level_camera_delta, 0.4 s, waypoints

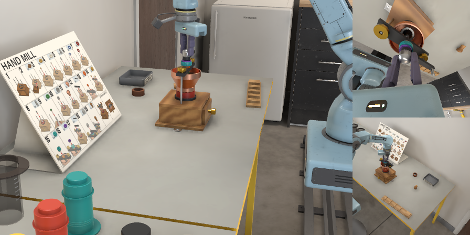R 31 330 1481, 0 100 0, -60 0 80, 23. Base. Camera 1312, 1 35 94, 100 -2 0

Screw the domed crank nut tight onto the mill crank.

R509501501500597500490 B500500500
